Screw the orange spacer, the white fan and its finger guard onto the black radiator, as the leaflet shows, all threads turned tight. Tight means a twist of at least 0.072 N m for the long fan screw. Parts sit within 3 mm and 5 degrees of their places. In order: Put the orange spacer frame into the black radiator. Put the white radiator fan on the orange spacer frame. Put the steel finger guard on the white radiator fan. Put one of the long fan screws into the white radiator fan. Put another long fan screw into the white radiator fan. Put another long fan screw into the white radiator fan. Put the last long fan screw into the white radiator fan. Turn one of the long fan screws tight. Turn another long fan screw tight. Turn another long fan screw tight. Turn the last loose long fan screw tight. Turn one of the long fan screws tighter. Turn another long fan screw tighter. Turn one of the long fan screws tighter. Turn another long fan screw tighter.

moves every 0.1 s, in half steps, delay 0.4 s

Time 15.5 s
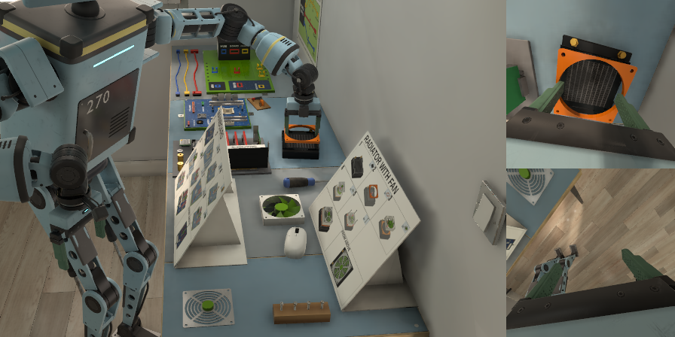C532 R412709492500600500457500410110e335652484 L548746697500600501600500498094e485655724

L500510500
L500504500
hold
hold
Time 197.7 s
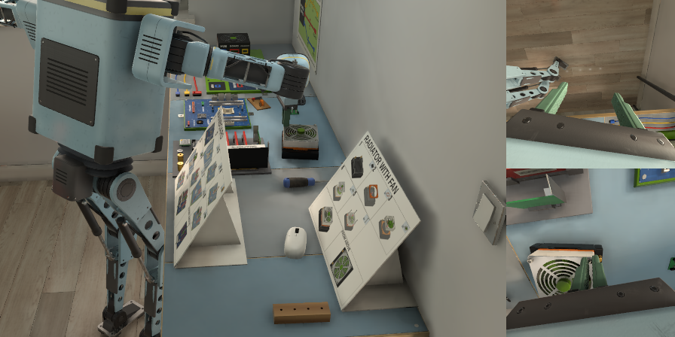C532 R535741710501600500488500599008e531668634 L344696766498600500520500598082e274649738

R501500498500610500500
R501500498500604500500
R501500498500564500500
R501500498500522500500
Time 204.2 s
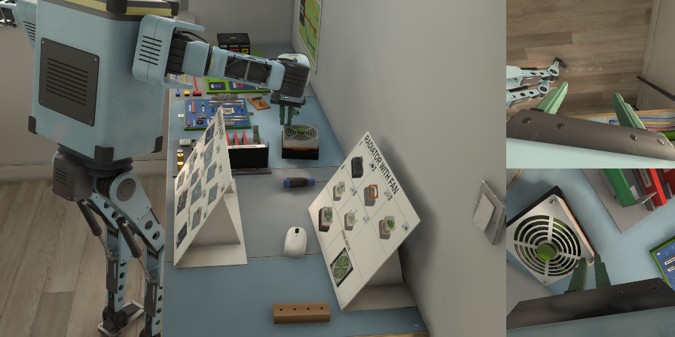C532 R535741710501600501402501520014e531666634 L344696766498600500520500598082e274650738

R501506498500436500500
R505506498500476500500
hold
hold
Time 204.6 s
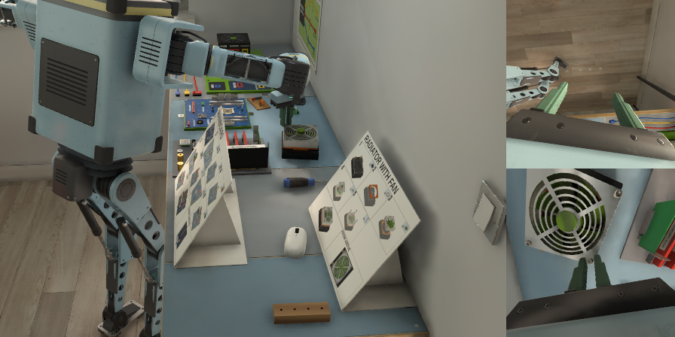C532 R535741710501600501420502441015e531665635 L344696766498600500520500598082e274650738

R505506498498548499485e499498502
R505506498498596499500
R503506499500612500500
R503506499500612500500
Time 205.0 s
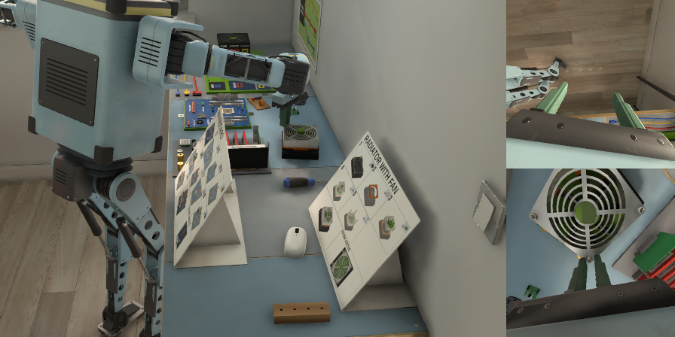C532 R534741710501600501441501420015e531665635 L344696766498600500520500598082e274650738

R501506498500612500500
R501506498500614500500
R501506498500614500500e501504498
R500506500500614500500
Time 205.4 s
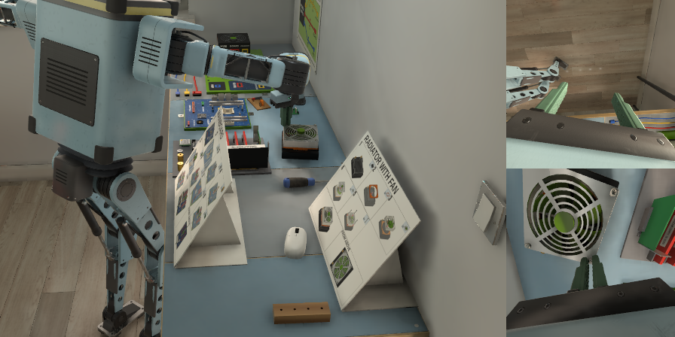C532 R535741710501600501407501463008e531665635 L344696766498600500520500598082e274649738

R501506498499614502500
R499506497501606503500
R498506499500566500500
R498506499500524500500
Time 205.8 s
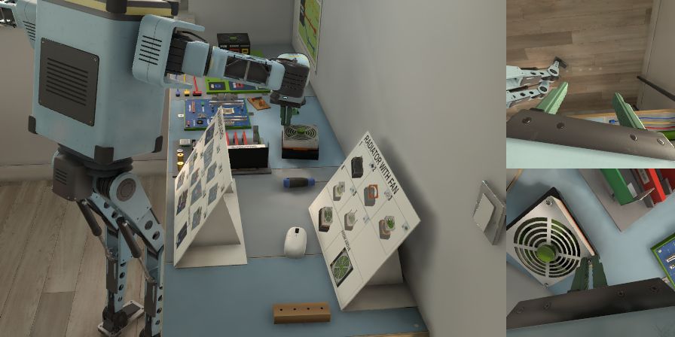C532 R535741710502600501410501544008e531666634 L344696766498600500520500598082e274650738

hold
hold
R500500500500500500500
hold
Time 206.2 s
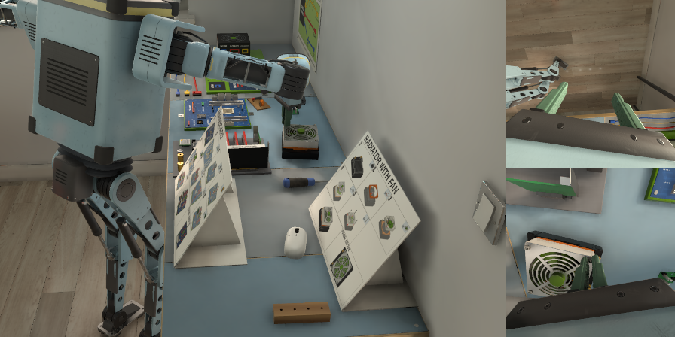C532 R535741710502600501459500591008e531668634 L344696766498600500520500598082e274650738

hold
hold
R500500500500500500510
R500500500500500500506
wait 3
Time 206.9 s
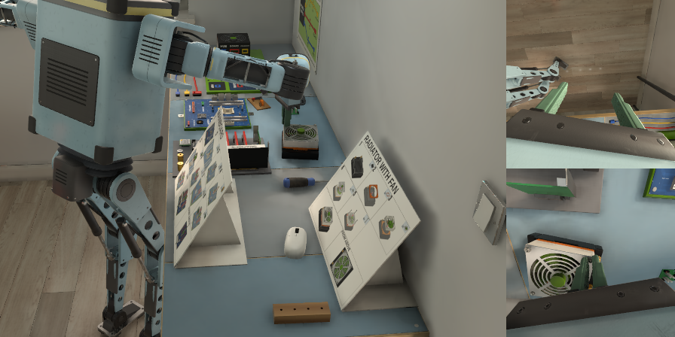C532 R535741710502600501460500592008e531668634 L344696766498600500520500598082e274650738

hold
R500504500499546502486
R498506499499592502500
R498506499500608500500
R496506499500610500500
R497506501499610502500
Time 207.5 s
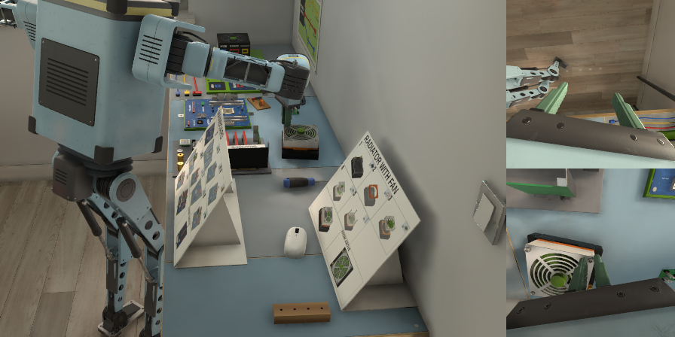C532 R535741710502600501460500592014e531668634 L344696766498600500520500598082e274650738

R497506501499612502500e498506499
R497506501502612501500
R499506502502606501500
R499506502499570502500
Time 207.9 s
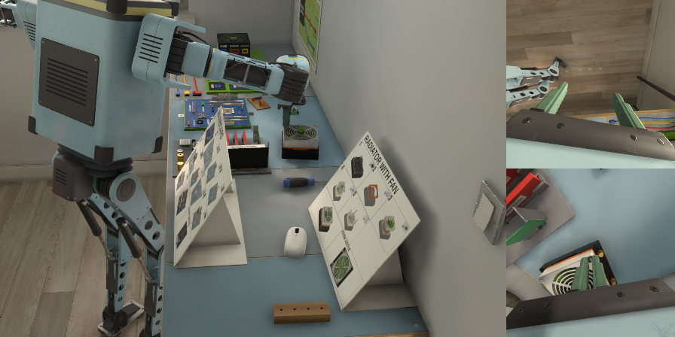C532 R535741710502600501533499594008e530670633 L344696766498600500520500598082e274650738

R499506502500528500500
hold
hold
R500500500500500500500
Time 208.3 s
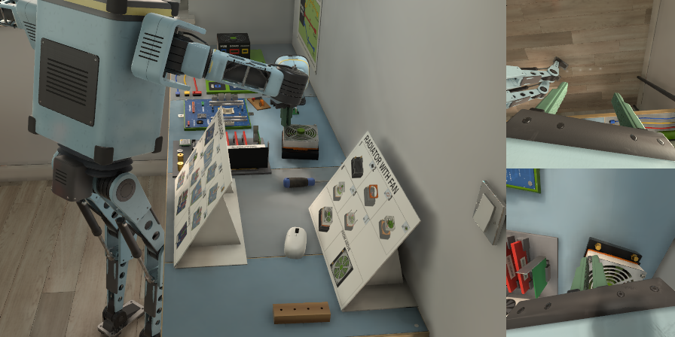C532 R535741710502600501591498540008e530671633 L344696766498600500520500598082e274650738

hold
hold
hold
R500500500500500500518
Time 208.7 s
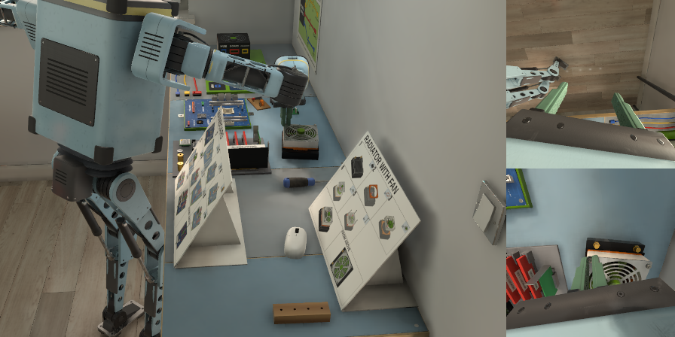C532 R535741710502600501596498529008e530672633 L344696766498600500520500598082e274650738

hold
hold
hold
R500502500500498500500
R500502500500468500500
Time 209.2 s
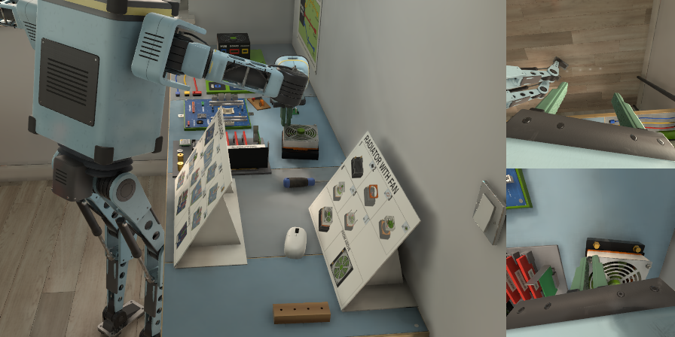C532 R535741710502600501596498529016e530672633 L344696766498600500520500598082e274650738

R500502500500426500500
R500500500500402500500
R502496501500396500500
R501492496500394500500
